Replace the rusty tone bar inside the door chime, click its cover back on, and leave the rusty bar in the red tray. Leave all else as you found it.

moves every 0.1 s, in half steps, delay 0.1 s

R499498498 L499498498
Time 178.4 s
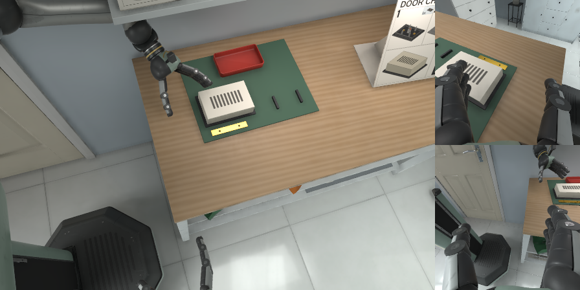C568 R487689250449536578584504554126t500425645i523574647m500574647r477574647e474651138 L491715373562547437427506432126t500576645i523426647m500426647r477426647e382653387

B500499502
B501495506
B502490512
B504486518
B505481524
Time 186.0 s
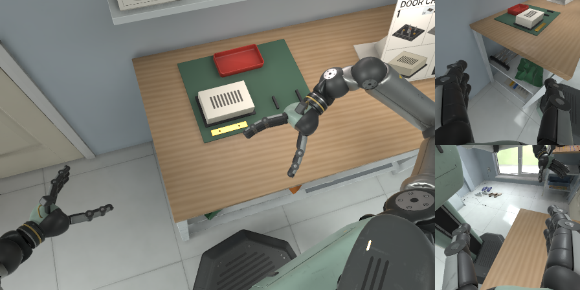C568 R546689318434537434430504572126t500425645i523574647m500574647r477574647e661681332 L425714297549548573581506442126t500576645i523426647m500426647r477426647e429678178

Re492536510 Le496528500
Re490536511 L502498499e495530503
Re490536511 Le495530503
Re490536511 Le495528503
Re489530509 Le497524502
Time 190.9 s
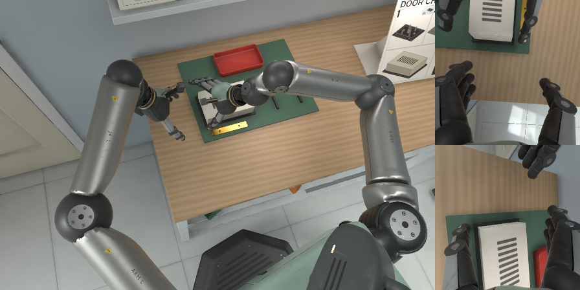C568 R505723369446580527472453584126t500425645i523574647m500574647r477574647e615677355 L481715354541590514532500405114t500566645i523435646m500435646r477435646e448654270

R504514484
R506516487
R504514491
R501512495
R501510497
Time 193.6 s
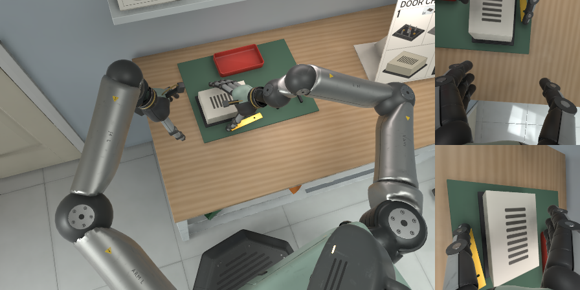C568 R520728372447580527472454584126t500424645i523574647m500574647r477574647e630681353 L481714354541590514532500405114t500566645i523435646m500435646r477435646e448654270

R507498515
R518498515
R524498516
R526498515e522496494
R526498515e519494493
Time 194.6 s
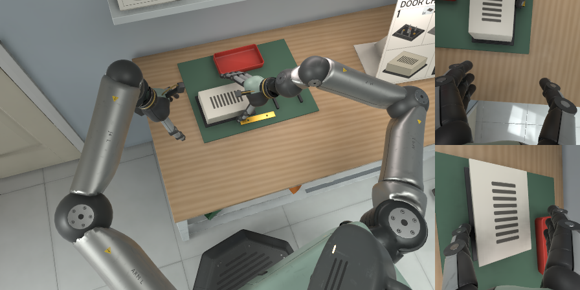C568 R530728380447580527472454584126t500425645i523574647m500574647r477574647e640681349 L481715354541590514532500405114t500566645i523435646m500435646r477435646e448654270

R511498503
hold
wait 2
Rt500500501
R501498497t500503501i500499500m500499500r500498500
R503498498t500506501i500495500m500495500r500495500
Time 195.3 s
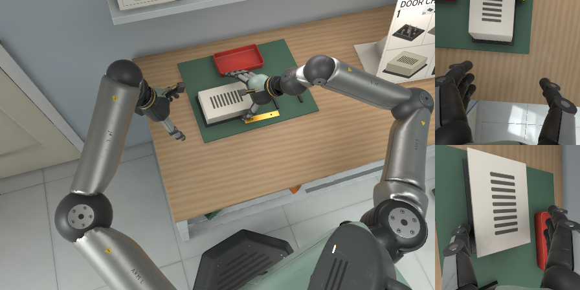C568 R533728381447580527472453584126t500424645i523574647m500574647r477574647e642681349 L481714354541590514532500405114t500566645i523435646m500435646r477435646e448654270

R509496499t500508500i500492500m500492500r500492500 L502500499
R510486501500500500500t500505500i500496500m500496500r500496500 L511500503
R510478501494500501500t500503500i500496500m500496500r500496500 L523502511e519488512
R512474504480498503500t500502500i500497500m500497500r500497500 L547506527e537478522
R516474507470496504500t500503500 L570510542e555482537
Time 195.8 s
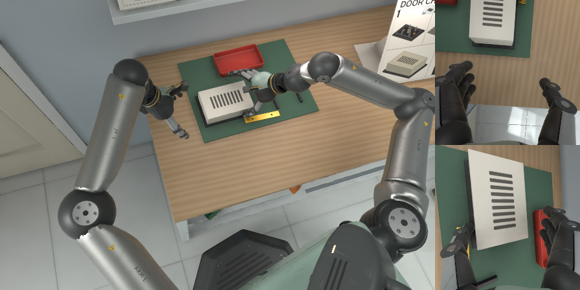C568 R535725381446581523472457586117t500431645i523566647m500566647r477565647e643680348 L485715357541590514532500405114t500566645i523435646m500435646r477435646e450653272

R519478512461494505500t500501500i500501500m500501500r500501500 L582512550e570494549
R517482513457494503500t500507502i500497501m500497501r500497501e479480508 L583512552e572506549
R512484509464496503500t500500499i500500499m500500499r500500499e477472509 L583512552e583514552
R508486505478498502500t500502500i500499500m500499500r500499500e483474506 L578512546e585516547
R505492501488498500500t500511502i500495501m500495501r500495501 L564510536
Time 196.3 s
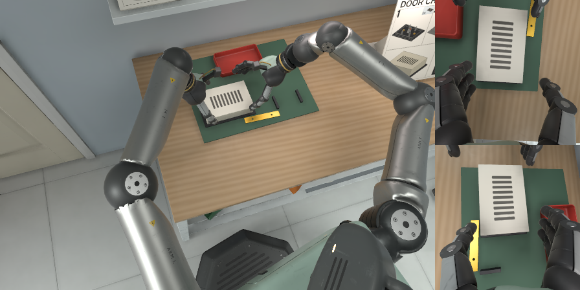C568 R539721384443582493469486594110t500435646i523563647m500563647r477563647e641675349 L507719371541590513531499405114t500566645i523435646m500435646r477435646e469651284

Rt500500499i500501500m500501500r500501500 L545506524
Rt500498499i500501499m500501499 L521502511502498499500
hold
hold
hold
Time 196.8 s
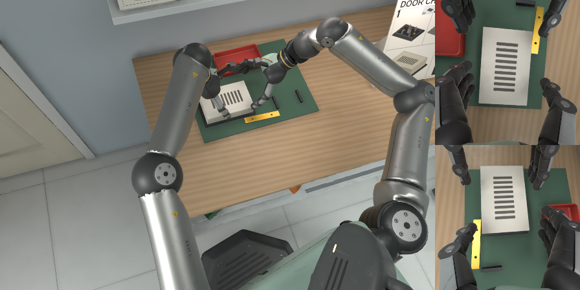C568 R539720384443582490469489594109t500436645i523563647m500563647r477563647e640673349 L515720376541590514532500405114t500566645i523435646m500435646r477435646e480653289

hold
hold
hold
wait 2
R495502496 L496502498
R490508495 L493508500
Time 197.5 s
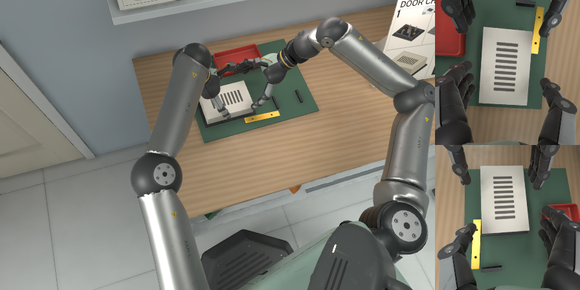C568 R540720384443582490469489594110t500435645i523563646m500563646r477563647e640673349 L515720376541590514532500405114t500566645i523435646m500435646r477435646e480653289

R483516492 L494520501
R479522489 L498528501500502500500
R480526491 L503532501
R487528494 L506532499
R490526495 L505530497
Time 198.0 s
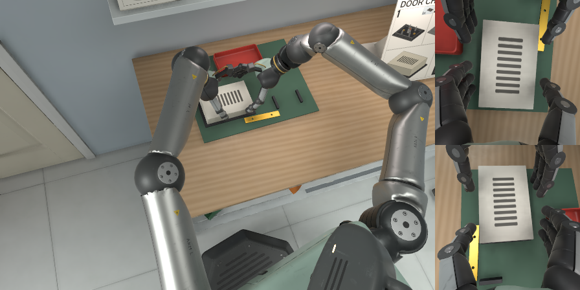C568 R535726383443582490469489594110t500435645i523563646m500563646r477564647e638676350 L514726378541590513531500405114t500566645i523435646m500435646r477435646e481657291

R492522495 L504524495
R495516496 L502516496
R498508497 L501510497
R500504496 L500506496
hold
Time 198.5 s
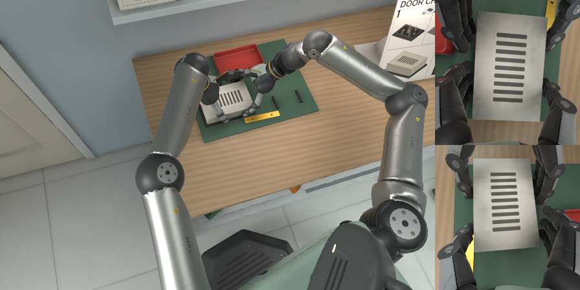C568 R534731383443582490469489594110t500435645i523563646m500563646r477564647e637679350 L516732378541590513531500405114t500566645i523435646m500435646r477435646e481661291

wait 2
R499498498
Rt500502500i500498500m500498500r500499500 Lt500498500i500502500m500502500r500502500
R499502498r500501500 Lt500495500i500505500m500505500r500505500
R501508497t500507501i500496501m500496501r500498500 Li500505500m500505500r500505500
R501514497t500499500i500499501m500499501 Li500505500m500505500r500505500
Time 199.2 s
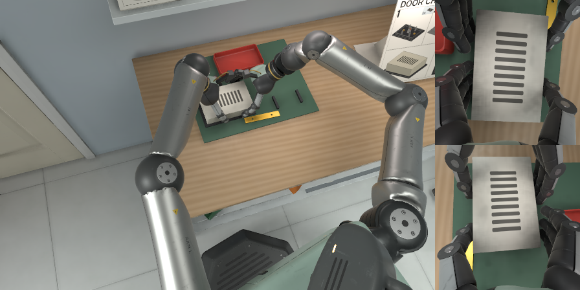C568 R534732383443582490469489594108t500436645i523562646m500562646r477564647e637679350 L515733378541590514531500405108t500563645i523438646m500438646r477438646e481661291

R499516498t500503501i500497501m500497501 Lt500501500i500506500m500506500r500506500
R499518498t500499500i500501500m500501500 Lt500503500i500506500m500506500r500506500
R498518497 Li500501500m500501500r500506500
R501522497 Lr500502501
R501528497t500501500 Lt500485502i500508501m500508501r500507501
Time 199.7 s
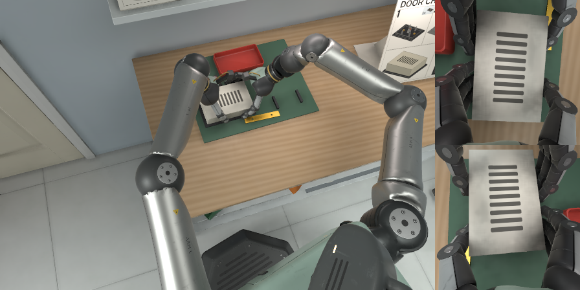C568 R534735383443581490469490594107t500436645i523561647m500561647r477562647e637681350 L515733378541590514531500405105t500565645i523442646m500442646r477443646e481661291

Rr500499500 L501496497t500470501i500516501m500516501r500516501
L501492497t500459498i500523501m500523501r500523501
Rr500497500 L501488497t500463498i500523501m500523501
Rt500502501 L498486497t500463497i500525500m500525500r500525500
L499490498t500464498
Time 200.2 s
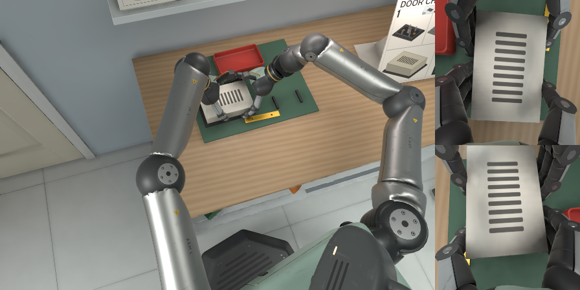C568 R533736383443581489469491595108t500436644i523561647m500561647r477564646e637681351 L516731378541590514531500405099t500559646i523443646m500443646r477443646e481660291

Rr500496501 L499490498
Rt500503501
Rt500503502r500495502
hold
Rr500494502
Rt500501502i500503500m500503500r500497502
R502520496t500497502i500506500m500506500r500501502
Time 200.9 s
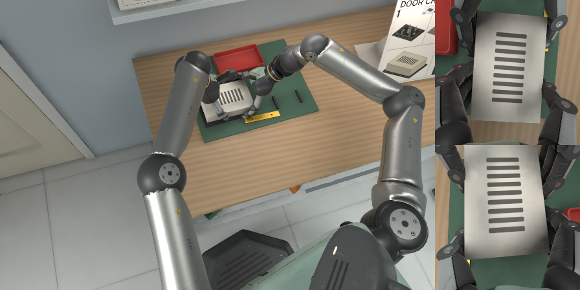C568 R534736383443581489469491595108t500436645i523561647m500561647r477563646e636681351 L515730378541590514532500405099t500559645i523443646m500443646r477443646e482659291

R502512496t500493502i500509500m500509500r500505502 L501496497
R505498497t500488500i500509500m500509500r500506501
R505482497t500487498i500507500m500507500r500508499e506490499 L500492496
R506466499i500503500r500506499e506482499 L500482493501502497500
R509452499503500501500t500498499r500504499e503478501 L499470491
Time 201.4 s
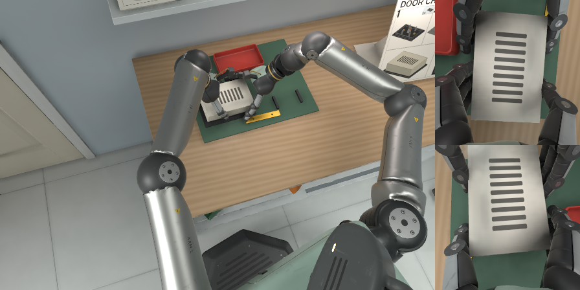C568 R534733383443582489469491595126t500424645i523574647m500575647r477572648e637680350 L515729379541590514532500405099t500559645i523443646m500443646r477443646e482659291

R514452501497500499500e494476501 L496464490
R516452504492498498500t500501501e490466504 L490462492
R516456504489498497500e490462504 L467470488
R516460504491500496500t500501501e487464501 L443478479
R511466503493500497500t500502500e487468501 L417480471
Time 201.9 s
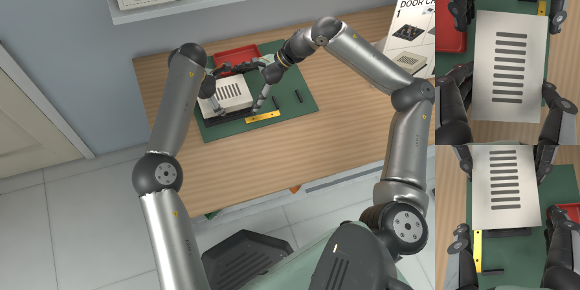C568 R539721384444582485468496595126t500423645i523574647m500574647r477574647e637672350 L511721377542590514531500405099t500560645i523443646m500443646r477443646e480654289

R507478500495500496500e489476502 L399490461
R503490498 L393494460
L393494460
L400494463e464490475
L404494465
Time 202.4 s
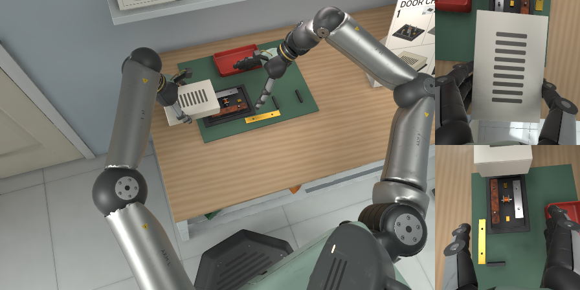C568 R540718385446582482468500595126t500425645i523574647m500574647r477574647e636666350 L483718367542590514531500405099t500560645i523443646m500443646r477443646e464651281

L428494471
L452498480
L479498489
L494498494
hold
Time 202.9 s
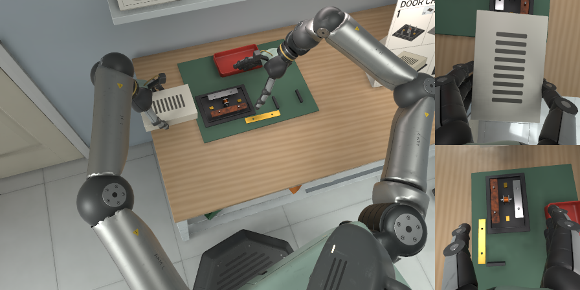C568 R540718385446582482468500595126t500424645i523574647m500574647r477574647e636667350 L469717363542590514531500405099t500560645i523443646m500443646r477443646e458649277

hold
hold
hold
R498496497
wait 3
Ri500502499r500501499
Ri500509496r500509496
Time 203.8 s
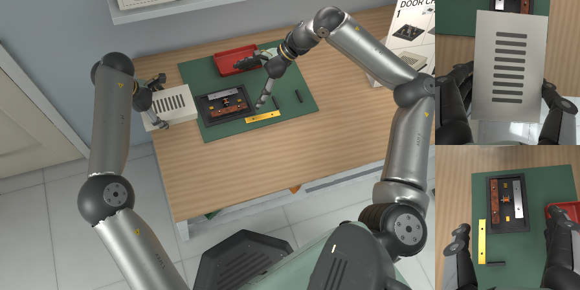C568 R540717385446582482468500595126t500424645i523574647m500574647r477574647e636666350 L469717363542590514531500405099t500560645i523443646m500443646r477443646e459649277

Ri500514493r500518490
Ri500524485r500518490
Rr500513491
Ri500514490r500513490
Ri500507494r500510492
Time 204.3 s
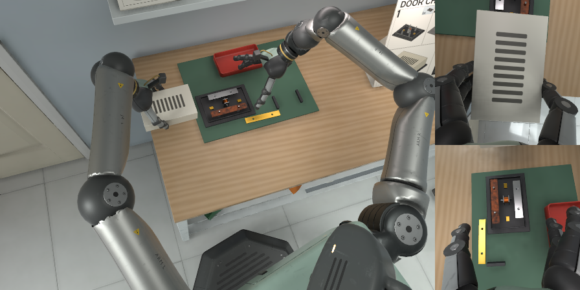C568 R540717385446582482468500595126t500424645i523598633m500574647r477594636e636666350 L469717363542590514531500405099t500560645i523443646m500443646r477443646e459649277

Ri500503497r500506495
Rr500503498
R500500496t500504500m500496500
R499500494t500507500m500493500
R496502490t500510500m500490499e500496500
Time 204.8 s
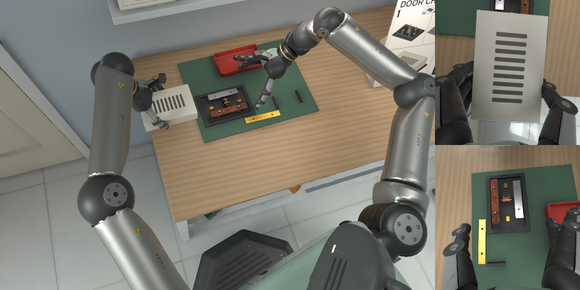C568 R540718385446582482468500595126t500427645i523598633m500572647r477603629e636667350 L469717363542590514531500405099t500560645i523443646m500443646r477443646e459649277

R494506487t500511500m500490499e502494499
R493508485t500510500m500490500e500498500
R493508485t500508500m500490500e498502501
R495508484t500506500m500489500
R494508483t500506500m500489500
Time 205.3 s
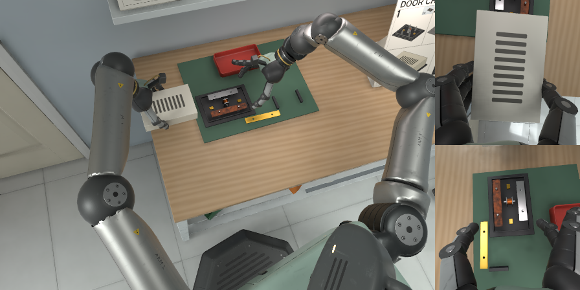C568 R539720382446582482468500595097t500440645i523598633m500556647r477603629e637666350 L469717363542590514531500405099t500560645i523443646m500443646r477443646e459649277

R492508484t500506500m500489500
R493508485t500507499m500489500
R495508484t500508499m500488500
R495508484t500509500m500488500
R494508483t500509500m500488500
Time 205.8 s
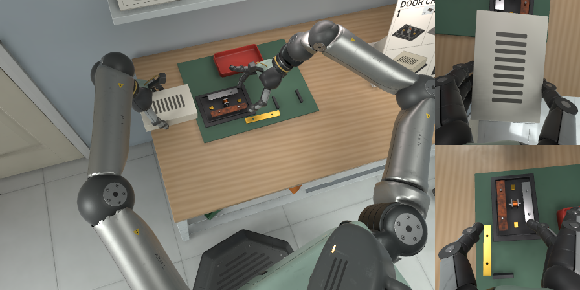C568 R537723378446582482468500595072t500449645i523598633m500539647r477603629e638668350 L469717363542590514531500405099t500560645i523443646m500443646r477443646e459649277

R493508485t500509500m500488500
R494506487t500509500m500495500
R496502490t500509500m500495500
R499500494t500510500m500496500
Rt500511500
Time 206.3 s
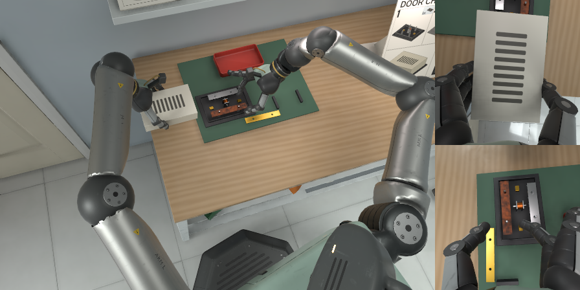C568 R536725375446582482468500595048t500461645i523598633m500527647r477603629e639669349 L469717363542590514531500405099t500560645i523443646m500443646r477443646e459649277

Rt500512500
Rt500508498i500503497m500487496r500499501
Rt500501500i500504496m500499500r500500499
R498500497t500502500i500505496
R495502496m500506502
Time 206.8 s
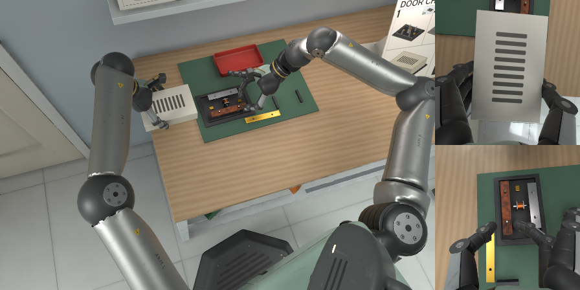C568 R536725375446582482468500595029t500472645i523598634m500519646r477601630e639669349 L469717363542590514531500405099t500560645i523443646m500443646r477443646e459649277

R492504495i500503498r500502498
R489508493t500502500i500503497r500502498
R486512492
R487512494499500503500
R488512496r500502498
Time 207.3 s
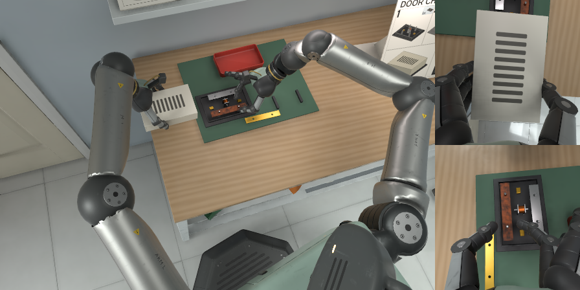C568 R533727374446582482468500595032t500474645i523602630m500524647r477598633e637670350 L469717363542590514531500405099t500560645i523443646m500443646r477443646e459649277

R490514495
R492514495r500505495
R495512496
R498508497r500506495
R498506497
